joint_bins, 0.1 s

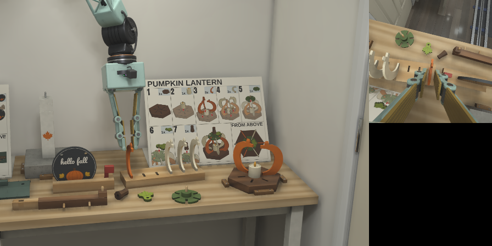R joints -32 47 104 -27 43 138, 695 299 129, 3 -34 -94, -99 -11 1, 21. Torso joints 191. Camera 496 -1326 728, 21 93 -31, 98 -22 2

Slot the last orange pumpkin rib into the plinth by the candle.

128 128 128 128 128 128 0 128
